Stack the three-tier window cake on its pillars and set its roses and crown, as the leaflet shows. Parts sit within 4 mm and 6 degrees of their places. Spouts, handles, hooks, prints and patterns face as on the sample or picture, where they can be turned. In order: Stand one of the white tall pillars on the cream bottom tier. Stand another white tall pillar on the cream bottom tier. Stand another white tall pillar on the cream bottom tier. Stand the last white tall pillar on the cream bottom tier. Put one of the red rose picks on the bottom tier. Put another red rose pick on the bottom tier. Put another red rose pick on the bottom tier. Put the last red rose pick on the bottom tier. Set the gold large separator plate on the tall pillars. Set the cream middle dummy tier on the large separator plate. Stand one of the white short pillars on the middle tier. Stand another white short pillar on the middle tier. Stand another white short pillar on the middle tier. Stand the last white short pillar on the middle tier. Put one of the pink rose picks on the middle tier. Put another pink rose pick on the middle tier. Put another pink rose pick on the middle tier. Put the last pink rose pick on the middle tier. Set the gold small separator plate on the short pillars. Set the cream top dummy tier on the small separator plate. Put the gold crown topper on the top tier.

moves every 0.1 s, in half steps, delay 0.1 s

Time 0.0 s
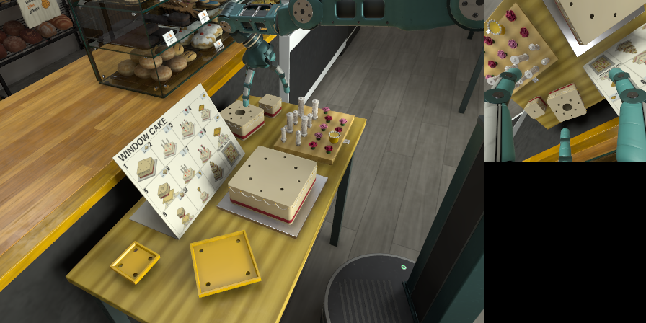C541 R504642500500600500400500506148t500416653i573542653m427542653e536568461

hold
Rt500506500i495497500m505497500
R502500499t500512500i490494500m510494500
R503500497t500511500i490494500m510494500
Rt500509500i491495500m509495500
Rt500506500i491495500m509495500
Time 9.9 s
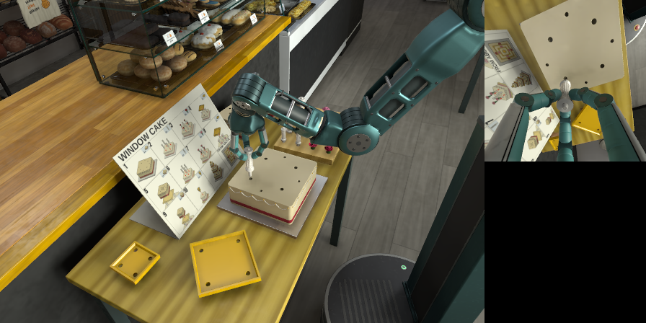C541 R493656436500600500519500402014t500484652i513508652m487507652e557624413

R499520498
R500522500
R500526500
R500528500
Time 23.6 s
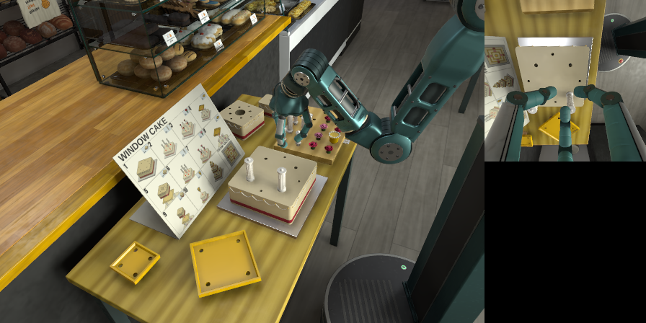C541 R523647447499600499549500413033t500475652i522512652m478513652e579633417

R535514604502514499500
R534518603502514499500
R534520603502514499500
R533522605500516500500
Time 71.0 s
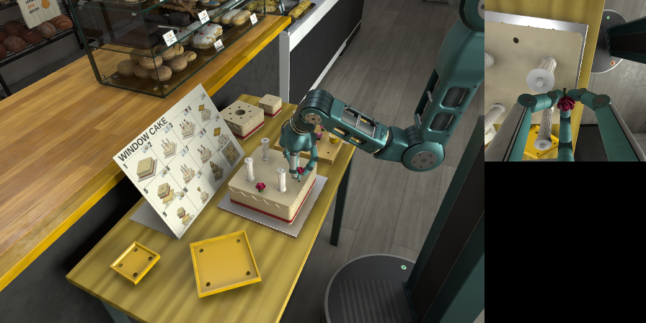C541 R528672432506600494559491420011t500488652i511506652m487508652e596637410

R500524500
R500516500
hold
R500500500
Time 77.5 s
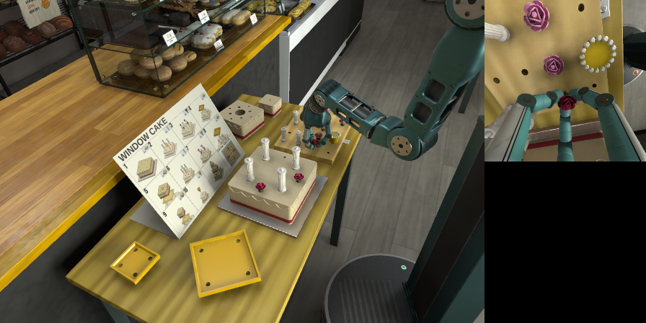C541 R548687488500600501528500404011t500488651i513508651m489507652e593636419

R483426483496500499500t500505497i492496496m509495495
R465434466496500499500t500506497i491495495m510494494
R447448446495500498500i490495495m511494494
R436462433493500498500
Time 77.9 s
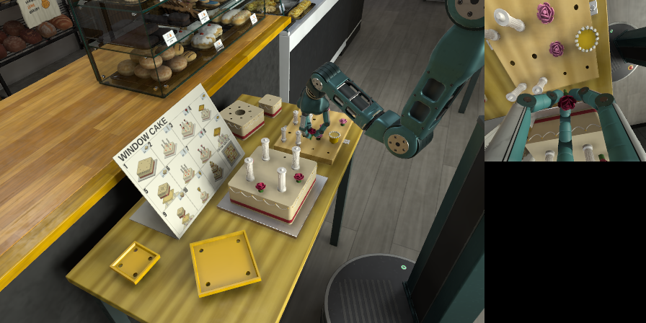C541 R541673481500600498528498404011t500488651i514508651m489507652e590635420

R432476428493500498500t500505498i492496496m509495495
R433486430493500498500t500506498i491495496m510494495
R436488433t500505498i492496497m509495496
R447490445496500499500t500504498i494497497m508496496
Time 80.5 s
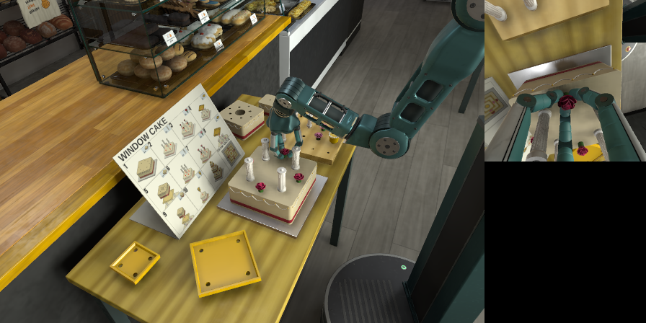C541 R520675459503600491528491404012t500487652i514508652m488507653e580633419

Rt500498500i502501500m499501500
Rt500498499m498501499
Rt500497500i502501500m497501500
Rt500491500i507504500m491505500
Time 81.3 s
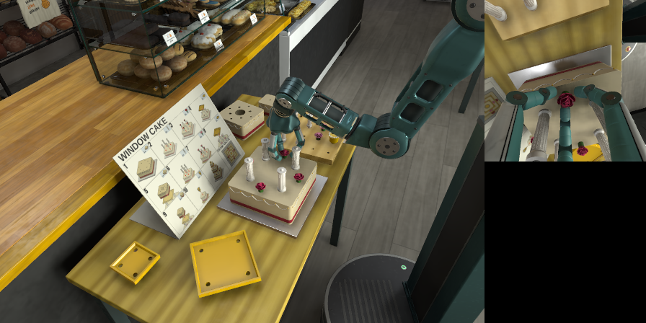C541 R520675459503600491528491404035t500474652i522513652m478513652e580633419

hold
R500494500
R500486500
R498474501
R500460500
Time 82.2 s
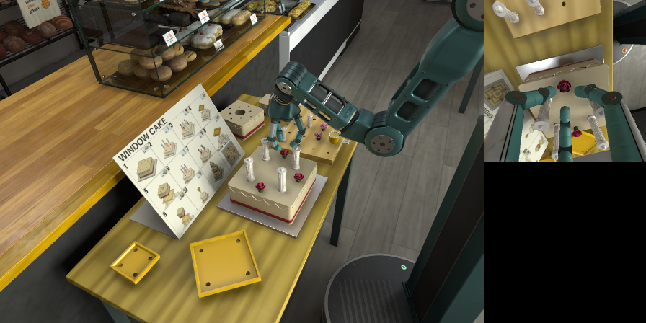C541 R519658457502600492536492407035t500474652i523513652m477513652e576632421

R467448435501476502500
R457472420501474502500
R453494408501474502500
R452512407501474502500
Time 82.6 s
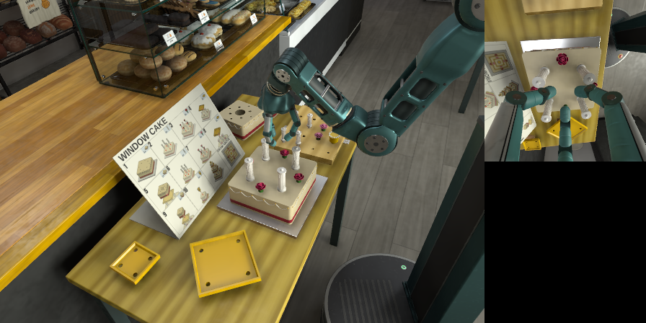C541 R512651444502600494551493414035t500474652i523513652m477513652e571631416

R453524408501474502500
R454532410501474502500
R452538411501474504500
R454542412501472504500
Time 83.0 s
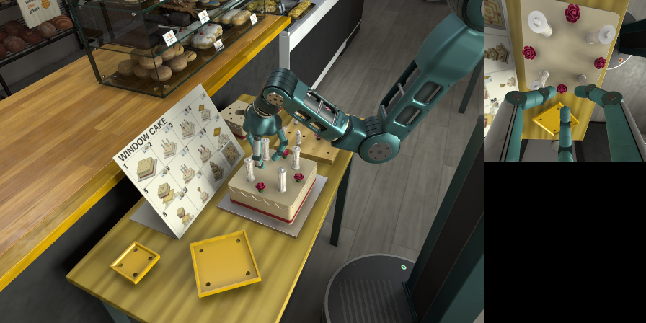C541 R502656425503600496566495425035t500474652i523513652m477513652e569630410

R454544412501472504500
R455546414501474502500
R455546414501474502500
R456546416501474504500
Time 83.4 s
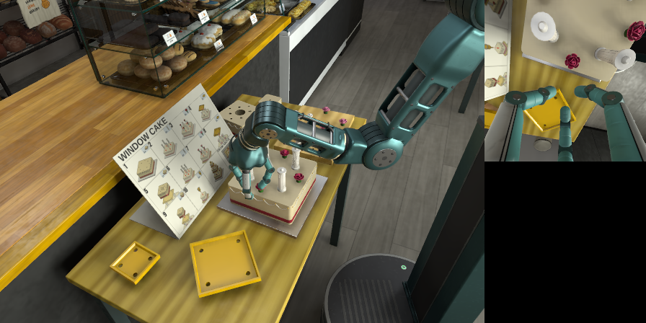C541 R492666406502600498580497440035t500474652i523513652m477513652e566629404

R456548416499474504500
R456550416499474503500
R457550420501474502500
R460552423501474504500
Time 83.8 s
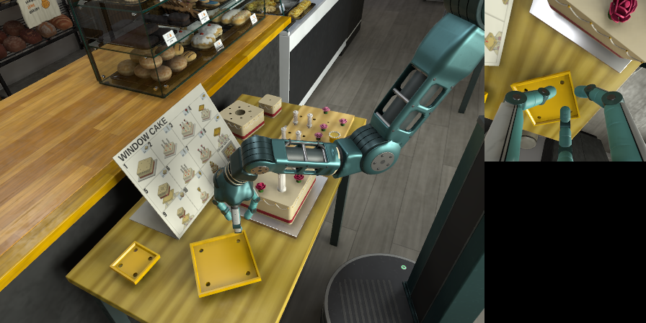C541 R483676389501600499590498456035t500474652i523513652m477513652e561625397

R466550434501476504500
R471544449501480502500
R479534465501486502500
R490526482501492502500
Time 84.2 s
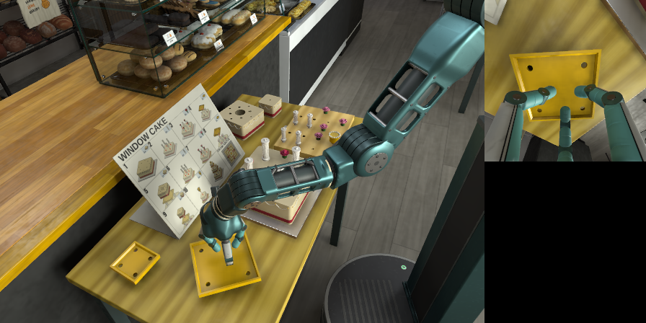C541 R476687375501600500596500472035t500474652i523513652m477513652e554620392

R495516493
R499506498498498501500
hold
R501500502
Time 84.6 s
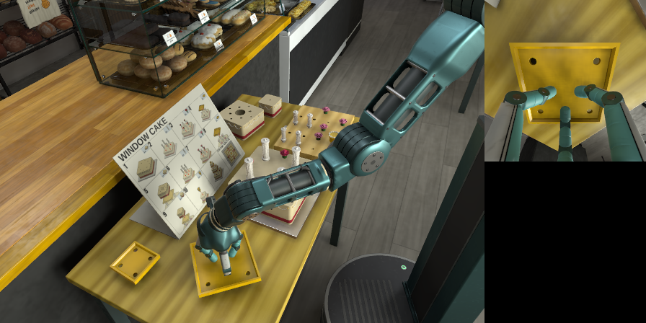C541 R475689374500600500597500474035t500474652i523513652m477513652e554620391

hold
hold
Rt500499501i501500501
Rt500487504i511506503m489506503
Rt500461504i535520503m465520503
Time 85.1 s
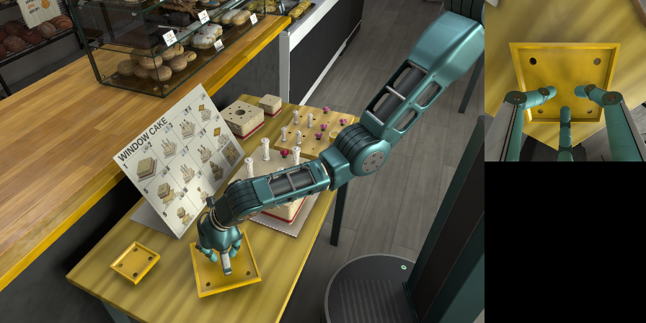C541 R475689374500600500597500474040t500471653i525514653m476514653e554620391

Rt500436493i556532494m444532494
Rt500435483i557533485m443533485
Rt500456481i543525481m456525481
Rt500478486
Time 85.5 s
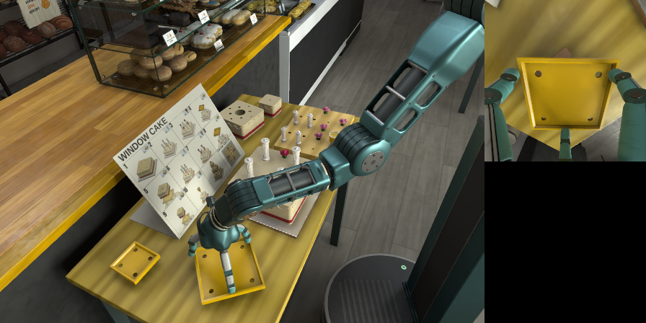C541 R475689374500600500597500474148t500400642i585549645m415549645e554620391

Rm490506492
hold
Rt500497496
Rt500499498
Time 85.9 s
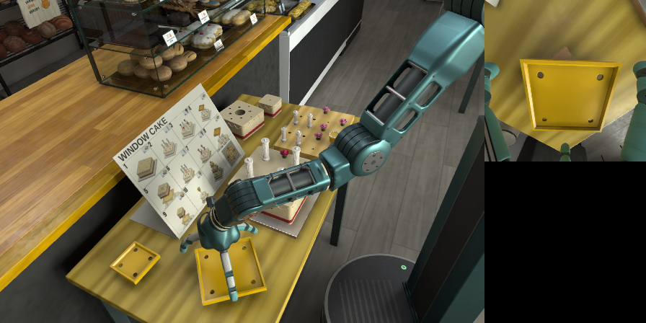C541 R475689374500600500597500474148t500392636i595555638m406554637e554620391

hold
R504496492
R507490485500502500500
R512490479500504500500
R514494478
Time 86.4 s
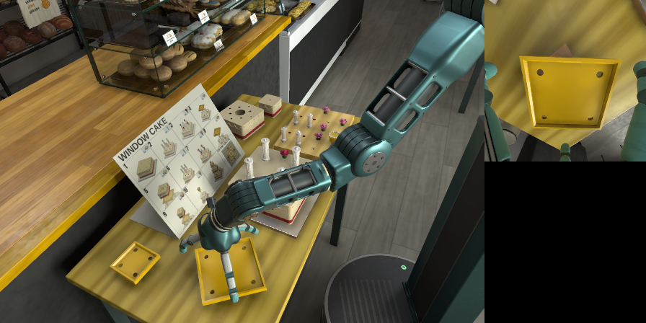C541 R476688372500600500596500473148t500392635i595555638m406554638e555620390

R512512481500504500500
R508530487
R502534495502502499500
R499530498500502500500
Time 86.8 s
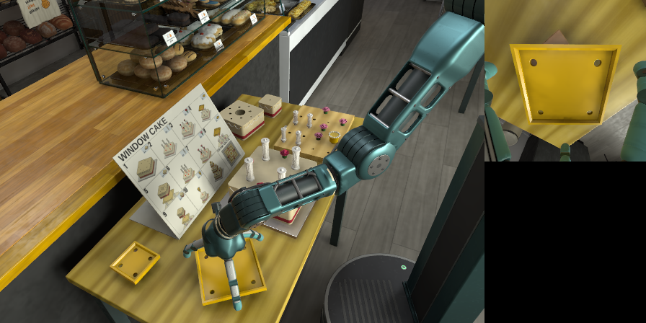C541 R479691369500600500596500471148t500392635i595555638m406554638e555620388

R500518500
hold
R500500500
hold
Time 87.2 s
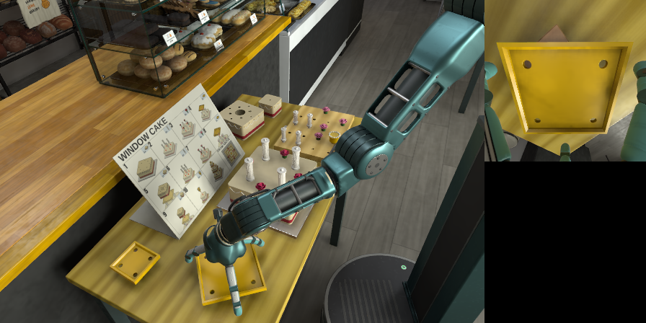C541 R478694369500600500595500470148t500392635i595555638m406554638e554619388

hold
Rt500502502i497499501m502499501
Rt500508507i492495504m508496505
Rt500512510i489494507m511494508
Rt500511509i490494507m511494508
Rt500511508i490494508m509495507
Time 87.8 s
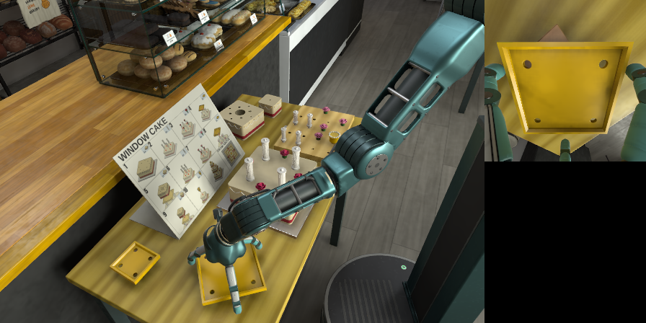C541 R478694369500600500595500470148t500403645i585549644m417548645e554619388

Rt500501500i495497504m510494507
Rt500497497i500500499m511494506
Rm511494505
Rt500505503i493496504m503498501
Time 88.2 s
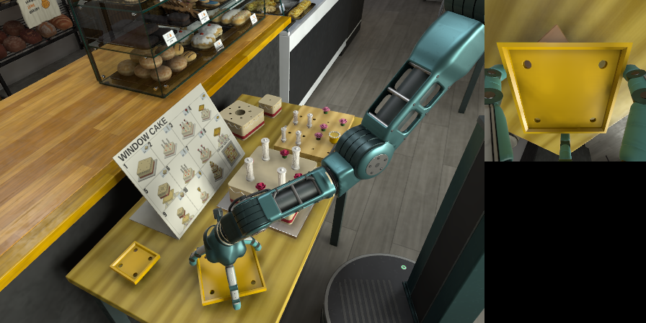C541 R479694369500600500595500470148t500401643i585549644m427542652e554619388

Rt500514507i481489509m512493504
Rt500522509i470483512m523487505
Rt500524508i466481511m527484505
Rt500524508
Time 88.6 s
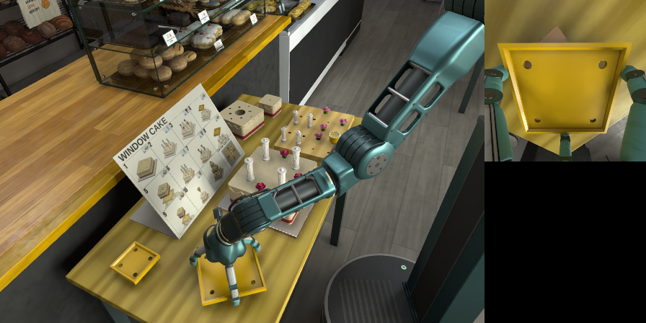C541 R478694368500600500595500470148t500405646i582547646m436537654e554619388

Rm520488503
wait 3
R500488500
R501468502
R499436504500508500500i468480510
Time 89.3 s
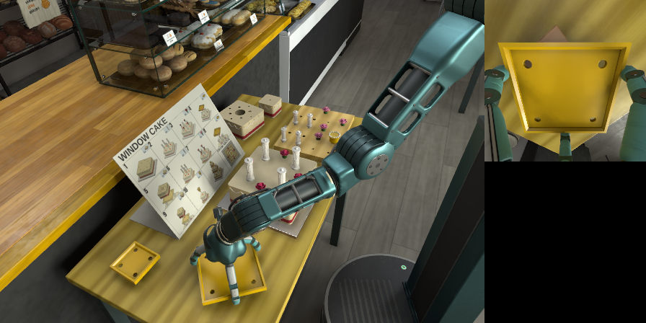C541 R478691368500600500595500470148t500404646i582547646m436537654e555620389

R504412511500516500500i468480510
R511400524500522500500t501523507i469480510
R518402540500522500500t501523507i469480510m521489503
R526412556502524499500t501523507i469479510
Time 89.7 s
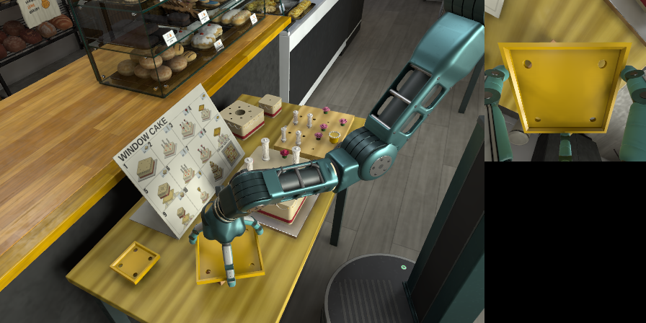C541 R480673373499600500591500458148t500404645i582547646m436537654e558622391

R531422570501524497500t501523508i469479510
R536436583499524498500t501523508i469479510
R538448590500524500500t501523508i469479510
R542460595502524499500t501523508i469478510
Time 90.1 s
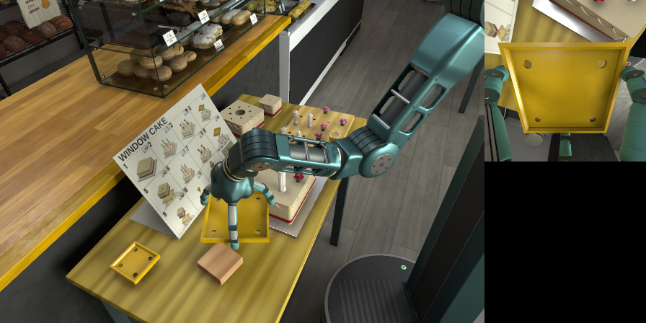C541 R488659389499600499582500443148t500404645i582547646m436537655e561626397

R543470597501524497500t501523508i469478510
R544478601501524497500t501523508i469478510
R544484601502522499500t501523508i469478510
R542486602502522499500t502523508i469478510
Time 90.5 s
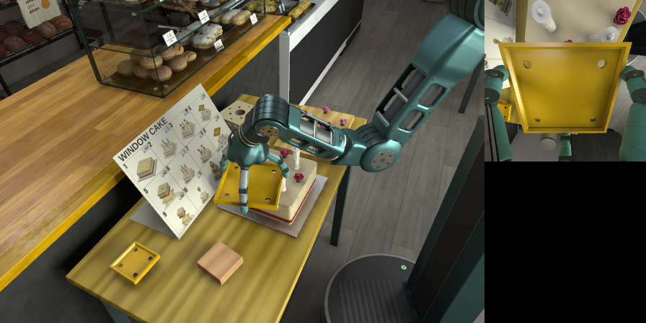C541 R498654412500600500570500428148t500404645i582547646m436537655e566629404

R543488599502524499500t502523508i469478510
R543492597502524499500t502523508i470478510
R541496592500522500500t502523508i470477510m521489503
R534504577500518500500t502523508i470477510
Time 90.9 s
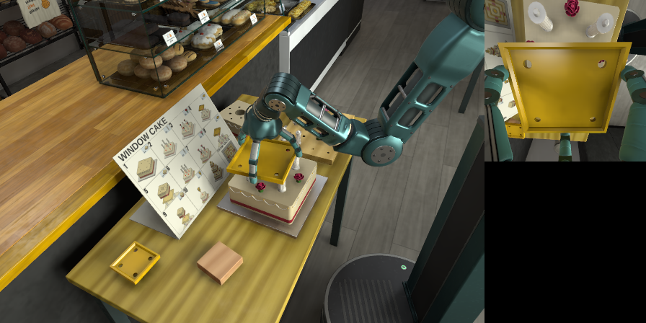C541 R505652430500600500558500419148t500404645i582547646m436537655e571631411

R525510559502514499500t502523508i470477510
R517514536502510499500t502523508i470477510m521489503
R508514516502506499500t502523508i470477510m521489503
R502508506t502523508i470477510m521489503
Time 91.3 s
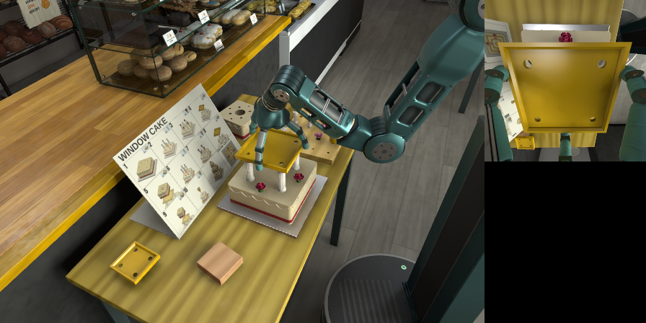C541 R509655439500600500552500414148t500404645i582547646m436537655e574632414

Rt502523508i470476510m520489503
Rt502523508i470476510m520489503
Rt502523508i470476510m520489503
Rt502523508i470476510m520489503
Rt502523508i470476510m520489503
Rt502523508i470476510m520489503
Rt502523508i470476510m520489503
Rt502524508i470476510m520489503
R502504499t502524508i470476510m519489503
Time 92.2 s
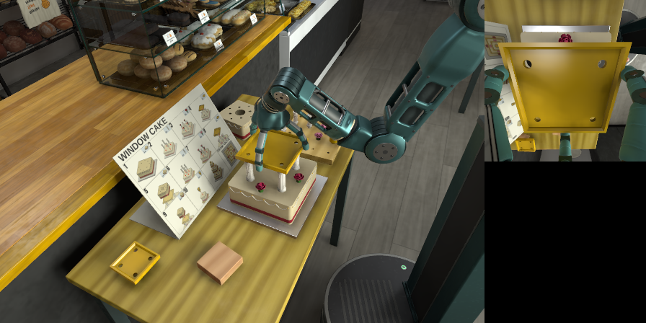C541 R509656439500600500552500414148t500404645i582547646m436537655e574632414

R502510499498502501500t502523508i471476510
R502514499t503523508i471476510
R502514499t503523508i471475510m519490503
R502514499t503523508i470475510m519490503
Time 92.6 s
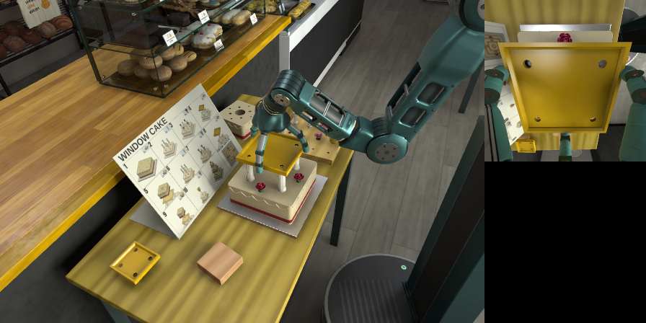C541 R510658439500600500551500414148t500404645i582547646m436537655e576633413

R500510500t503523508i471475510m519490503
Rt503523508i471475510m519490503
Rt503523508i471475510m519490503
Rt503523508i471475510m518490503
Rt503524508i471475510m518490503
Rt503524508i471475510m518490503
Rt503523508i472475510m518490503
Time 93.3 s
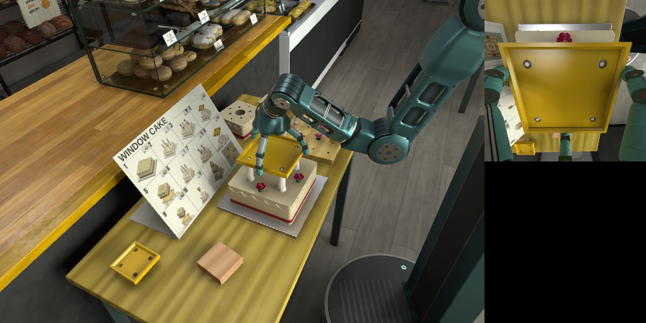C541 R510660439500600500551500414148t500404645i583548645m435538654e576633413

Rt503523508i472475510m518490503
Rt503523508i472475510m518490503
R500502500t502517506i478483509m513493502
Rt501506502i493494504m504498501
Rt500499500i501500500m499500500
Rt500499499i501501499
R500500500500500500500t500499499i501501499m499501501
Rt500499499i501501499m498501501
Rt500496497i504503496m493504498
Rt500493494i511506492m482510489
Rt500492493i510506493m478513485
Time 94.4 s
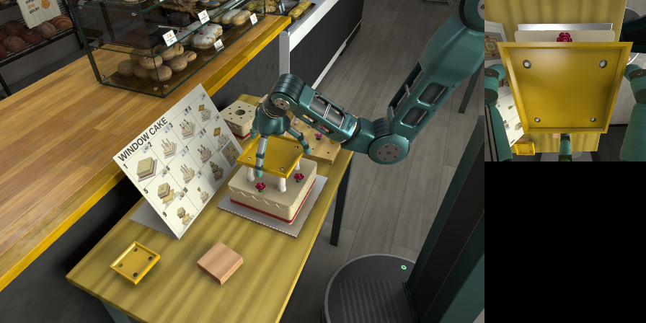C541 R510660439500600500551500414148t500397640i591553639m423544650e576633413

Rt500496496i506504496
Rt500499499
Rt500501501
R500498500i498499501m498501498
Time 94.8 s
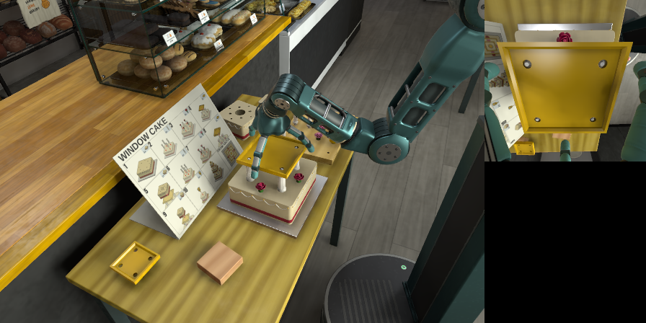C541 R510660439500600500551500414148t500394637i595555637m410552640e576633413

R500486500i497498502
R499472498500498500500t500503503m502499502
R490456489500490500500t500504504i494496504m505497503
R479450476500482500500t500504504i495497503
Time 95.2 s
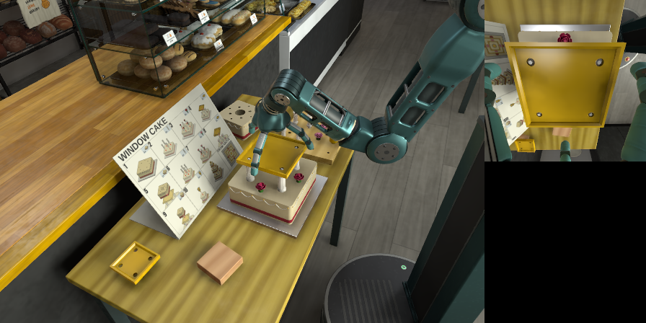C541 R509655438500600500553500415148t500397640i591553639m411551641e574632414

R456454454500474500500t500505504m503498502
R441466434499470498500t500505504i497498503m503498503
R431480425499468498500t500502501i497498502m501499501
R428492422500466500500t500508503i488493507m511494506
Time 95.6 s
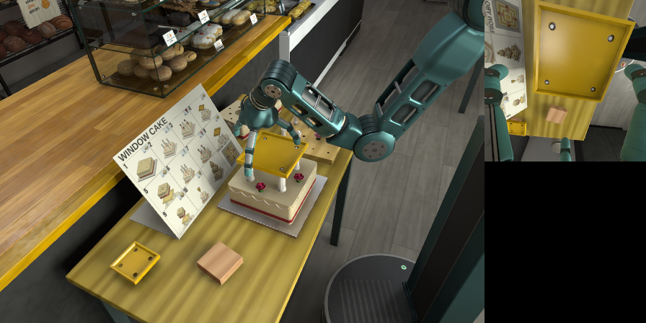C541 R498647426501600500570499428148t500402644i586550643m415549644e563628411

R425500420501466502500t500501500i498499501m501500500
R427504420499466503500t500506503i492495504m508495504
R427506420498466501500t500497499i503502499m496502499
R428508422498466501500t500501501i497498502m502499502
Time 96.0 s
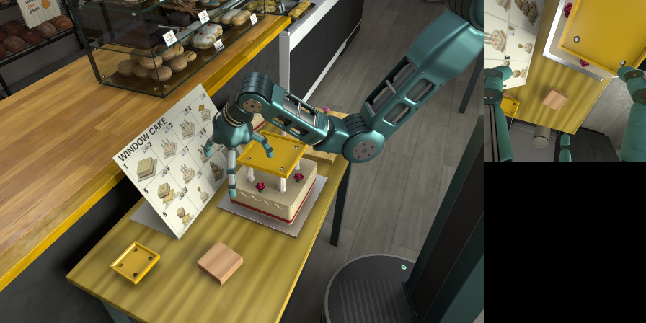C541 R481648407501600500587499450148t500406646i580546646m420546647e554622405

R426510422501468502500t500506503i490494505m510494505
R428510422501468502500t500499500i503501499m498501499
R428508422499468503500m495503497
R432508426498468501500
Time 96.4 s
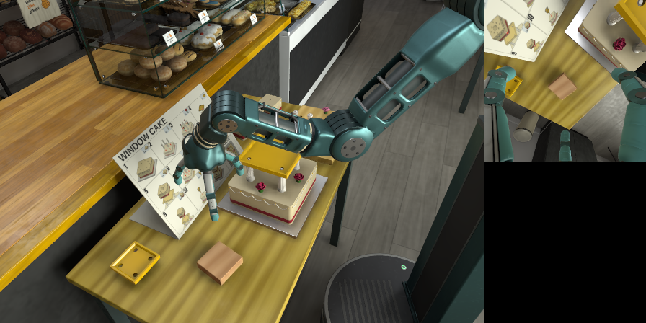C541 R467650393501600501595499469148t500406646i580546647m421546647e545614398

R443508440498474501500
R456506452499480503500
R470504468499486503500
R481502481499490503500
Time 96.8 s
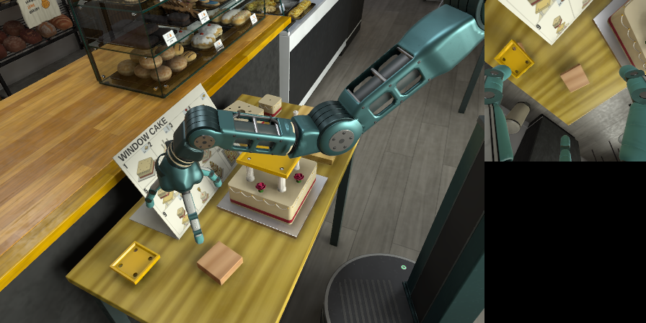C541 R458651382501600500599499485148t500404645i583548646m417548645e538606394

R491502493
hold
hold
hold
B498500497
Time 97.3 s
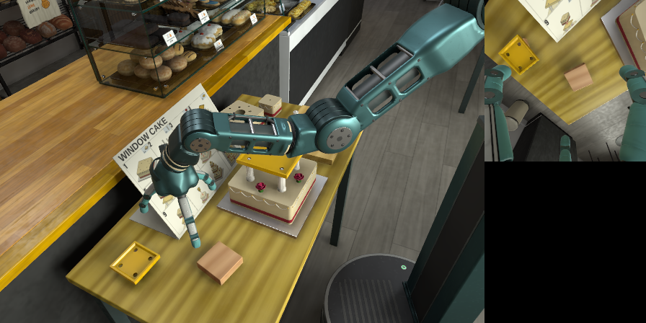C541 R456651381500600500599500487148t500404645i583548646m417548645e537605393

B492500487
B482500471
R503496503 B473501455
B465502443
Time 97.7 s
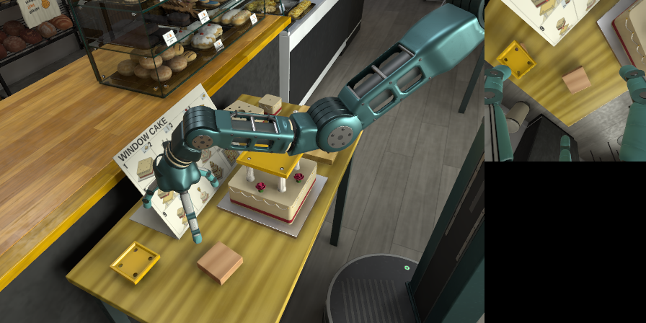C541 R459652389501600500598499481148t500404645i583548646m417548645e543605399

R507494506 B459502434
B455503429
B453503424
B453503424
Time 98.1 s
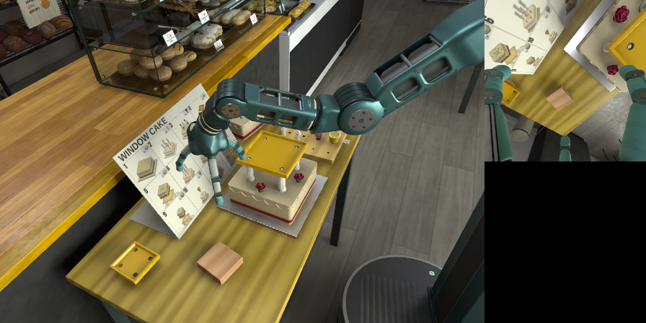C541 R480651424500600500592500460148t500404645i583548645m417548645e561605413

B456503429
B460503435
B466502445
B473501458
